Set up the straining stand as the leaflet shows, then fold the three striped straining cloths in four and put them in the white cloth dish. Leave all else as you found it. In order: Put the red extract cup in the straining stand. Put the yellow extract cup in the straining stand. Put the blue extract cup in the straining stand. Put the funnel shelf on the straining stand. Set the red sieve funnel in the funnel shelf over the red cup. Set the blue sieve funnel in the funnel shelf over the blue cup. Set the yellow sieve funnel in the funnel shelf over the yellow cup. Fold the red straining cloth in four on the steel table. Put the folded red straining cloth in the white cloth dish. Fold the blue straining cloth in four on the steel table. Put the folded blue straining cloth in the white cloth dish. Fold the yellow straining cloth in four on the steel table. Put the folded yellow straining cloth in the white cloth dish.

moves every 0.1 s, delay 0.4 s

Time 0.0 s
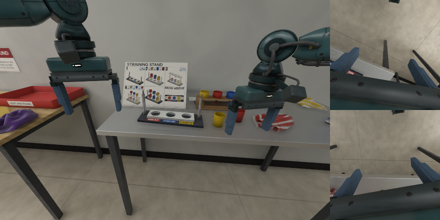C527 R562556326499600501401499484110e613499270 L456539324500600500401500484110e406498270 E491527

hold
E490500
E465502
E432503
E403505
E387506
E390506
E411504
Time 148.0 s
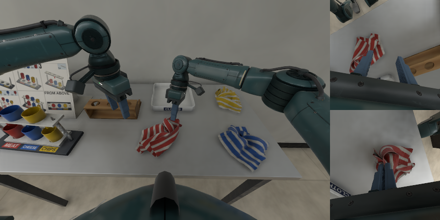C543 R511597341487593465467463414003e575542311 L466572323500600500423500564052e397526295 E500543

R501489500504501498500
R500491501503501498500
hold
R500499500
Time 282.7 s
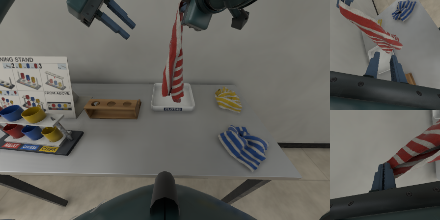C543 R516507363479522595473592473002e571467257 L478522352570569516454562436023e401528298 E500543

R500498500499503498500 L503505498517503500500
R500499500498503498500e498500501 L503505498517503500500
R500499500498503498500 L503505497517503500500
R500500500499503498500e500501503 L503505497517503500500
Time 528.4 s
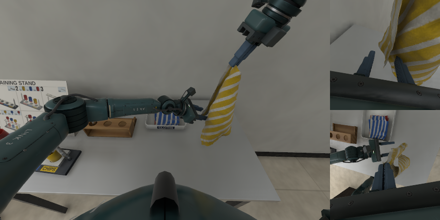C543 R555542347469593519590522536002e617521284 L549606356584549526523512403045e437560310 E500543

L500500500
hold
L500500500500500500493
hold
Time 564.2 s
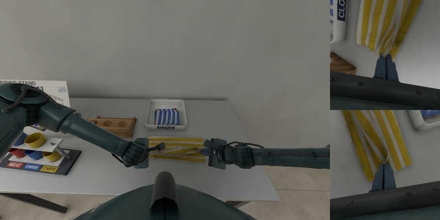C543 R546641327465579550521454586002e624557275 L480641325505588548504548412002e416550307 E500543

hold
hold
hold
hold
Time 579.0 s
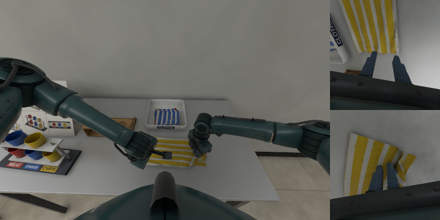C543 R541646326503600494541493409010e602569294 L484630317501594535456532416036e422536309 E500543

R501501497
R501501497500500500505
R501501497
R502501497501500500505
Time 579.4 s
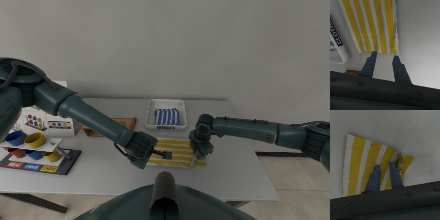C543 R541646325502600495541495409020e603569293 L484630317501594535456532416036e422536309 E500543

Re502496500
R501501498500500500505
R501500497
R501501497500500500505
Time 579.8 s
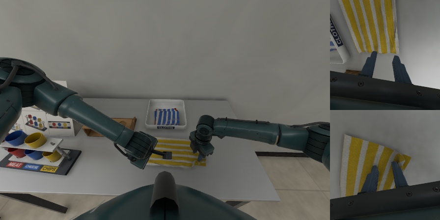C543 R542646324502600495541495409031e604569293 L484630317501594535456532416036e422536309 E500543

R501501497
R501501498
R501501499
hold
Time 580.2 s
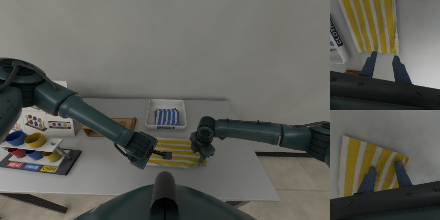C543 R542646323502600496541496409041e605568292 L484631317501594535456532416036e423537309 E500543

hold
R501500498500500500507
R502500496500500500514
R502501496
R502501496500500500508
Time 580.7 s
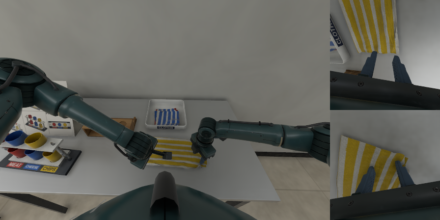C543 R543646322502600497541496409045e606568292 L484630317501594535456532416036e423537309 E500543

R502500496
R502501497500500500507
R502501496
R502501496500500500508
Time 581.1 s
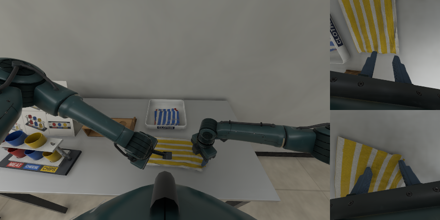C543 R543646321501600497541497409060e607568291 L484630317501594535456532416036e422537309 E500543

R502501496
R502501496500500500508
R501500496
R501500497
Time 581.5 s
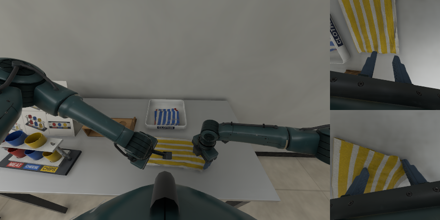C543 R544646319501600497541497409074e608568290 L484630317501594535456532416036e423537309 E500543

R501501498
hold
hold
R500498500 L501500500500502501500
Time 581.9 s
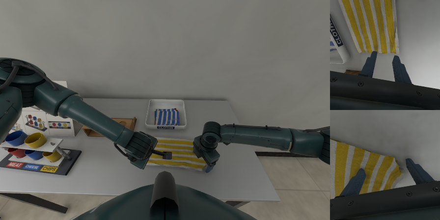C543 R545646318501600498541498409090e609568289 L484630317501594535456532416036e422537309 E500543

R500494500 L502500501499504502503
R500490500 L503499502498505503500
R500487500500500500497 L504499502498507503500
R499487504500498500500 L506499501498510503500
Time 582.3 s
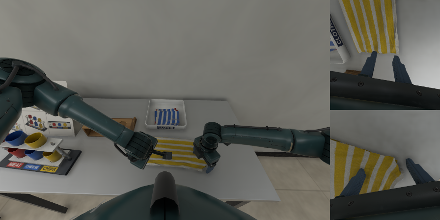C543 R545646317501600498541498409090e609568289 L484630317501594535456532416036e423537309 E500543

R497487508500494501500 L507499501497512504505
R493490513499490501500 L508500501498514505500
R491493518499486501495 L510501500498516505503
R491494520499484501500 L511502500498516505500
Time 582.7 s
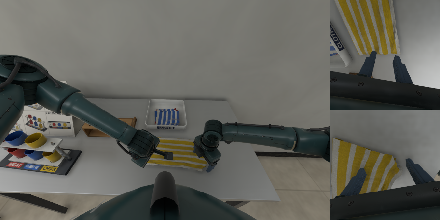C543 R545642317501600498541497409087e610566289 L485630317500594533448528419039e425535310 E500543

R491494520500484501500 L511501500499516505503e516493502
R490495520500484501500 L511501500499516504500e516493501
R490494520499483501495 L511501500498516504503
R491494521499483501500 L510501500498516505500
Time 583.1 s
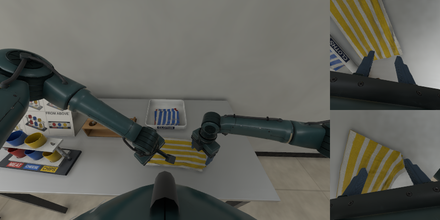C543 R542638322500600497554497416082e608564292 L489630318500596529430521432047e429533311 E500543

R491495520500484501500 L510501500498516505503
R490495519500484501500e484494511 L511502499498516504500
R488496518500484501495 L513502500499516504503
R484500514500484501500 L517504502499516504500
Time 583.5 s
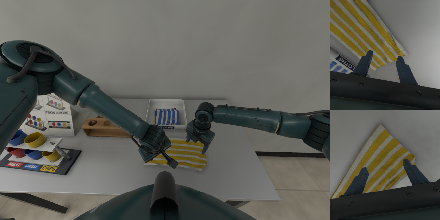C543 R538634331500600495573497432077e602563297 L494630318501596527414514451053e436529311 E500543

R481503510500485501500 L521506504498515503503
R480503507501486501500 L521505504499514502500
R481504506501488501496 L519505503499513502500
R484504505500489501500 L517504503499512502500
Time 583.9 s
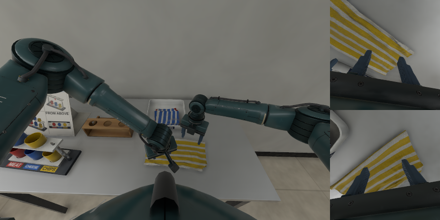C543 R533633340500600495588498452072e595561302 L499631318500597524404507473059e443529312 E500543

R486503504500490500500 L515503503499510501504
R488502503500492500500 L513503502500508501500
R490502503500494501500 L510503502500507501500
R493502503500496501500 L507502502499506501500
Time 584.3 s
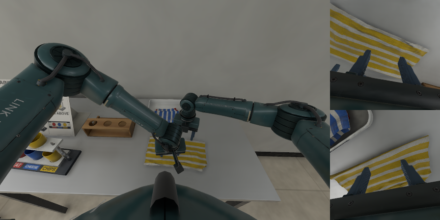C543 R525634343499600495596499473068e586562305 L508634319501598522400502495062e450531312 E500543

R495501502501497500497 L505501502500504500500
R497500501501498500497 L503501500
R499500500 L501500500500500500500
L500500500
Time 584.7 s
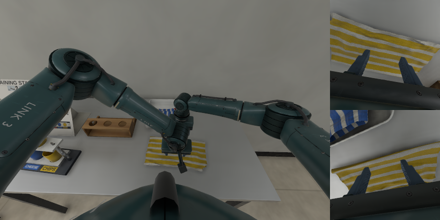C543 R520635345499600494599500485068e581563307 L514635320502598521400500508066e455533312 E500543

L500500500
hold
hold
R500502500 L500502500
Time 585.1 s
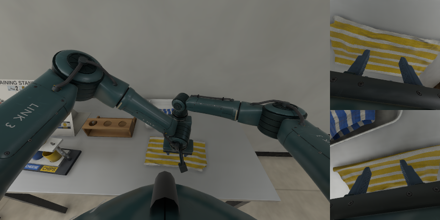C543 R518636346499600495599500488065e579563307 L515635321502598521401500512066e456534312 E500543

R500504500 L500504500
R500507499 L500507500
R500509499 L500509500e498511501
R500511500 L500511500e498514501
R500512500 L500513501e498515501
R500512500 L500512501e500513501
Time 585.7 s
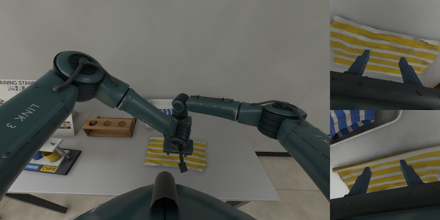C543 R518637346499600495599500488065e579564307 L515636321502598521401500512066e456534312 E500543

R500511500e496503500 L500511500e501510500
R500509499 L500510500e500510500
R500507500 L500507500e497511500
R500506499 L500505500e495511500
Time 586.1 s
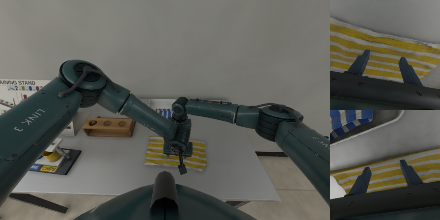C543 R518641345499600495599500488065e578566306 L515641321502598521401500512066e455540312 E500543

R500503500 L500504501e495508500
Le497505500
R500501500
L500501500
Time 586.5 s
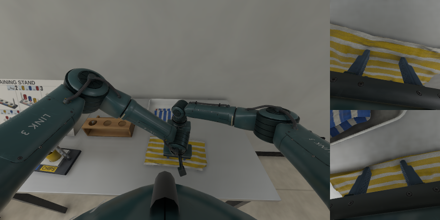C543 R518645345499600495599500488065e577567306 L515645321502598521401500512066e455544312 E500543

hold
hold
hold
R500501500499500500495 L500502500500500500494
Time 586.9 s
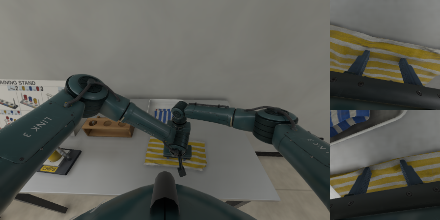C543 R518646345499600495599500488065e577568306 L515646321502598521401500512066e454547312 E500543

hold
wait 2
R500501500500500500495 L500501500500500500495
hold
hold
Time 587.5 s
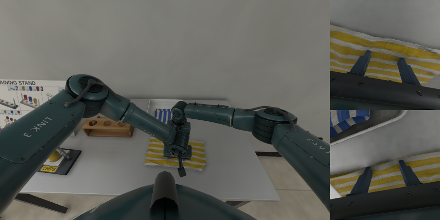C543 R518646345500600495599500488060e576568306 L515646321502598521401500512060e454547312 E500543

hold
R500502500500500501495 L500502500499500500495
hold
R500501500500500500500
hold
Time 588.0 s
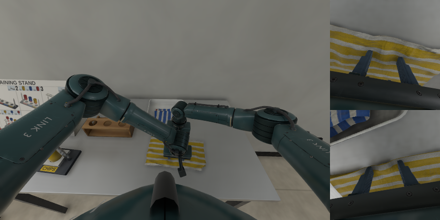C543 R518646345500600495599500488055e576568306 L515646321502598521401500512055e454547312 E500543

L500501500
R500501500500500500495 L500501500500500500495
hold
hold
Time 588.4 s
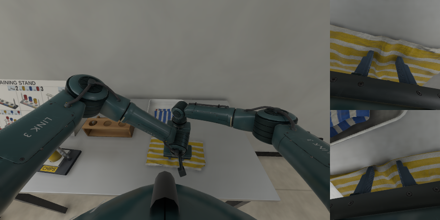C543 R518646345499600495599500488050e577568306 L515646321502598520401500512050e454547312 E500543

hold
R500502500500500501495 L500502500500500500495
hold
R500501500
hold
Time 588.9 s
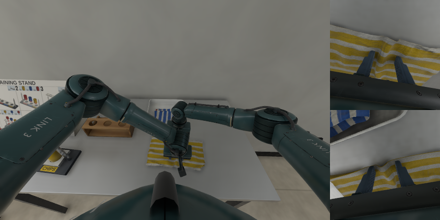C543 R518646345500600495599500488045e577568306 L515646321502598520401500512045e454547312 E500543

R500501500500500500495 L500501500500500500495
hold
R500502500
hold
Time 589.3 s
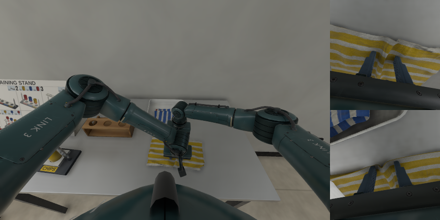C543 R518646345499600495599500488040e577568306 L515646321502598521401500512040e454547312 E500543

R500501500499500500496 L500502500500500500495
hold
hold
hold
R500501500500500500494 L500501500500500500495
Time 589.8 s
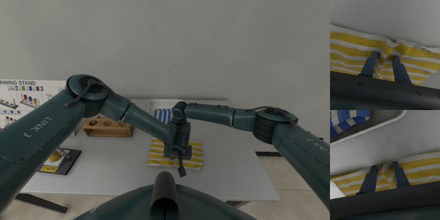C543 R518646345499600495599500488035e577568306 L515646321502598521401500512035e454547312 E500543

hold
R500502500 L500502501
hold
hold
